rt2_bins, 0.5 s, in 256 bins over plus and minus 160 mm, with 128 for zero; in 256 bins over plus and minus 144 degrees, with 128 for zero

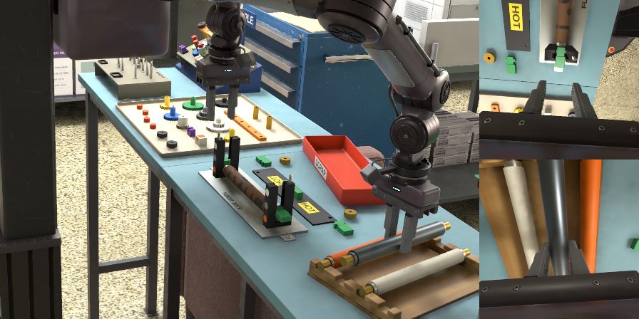R 475 -355 64, 0 0 -100, -22 98 0, 27. L 356 164 137, 0 0 -100, -100 0 0, 38. Base. Camera -332 -1357 706, 41 83 -37, 91 -41 6

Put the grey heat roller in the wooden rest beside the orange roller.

0 130 128 110 128 125 128 214 128 128 128 128 128 128 168 128 128 128
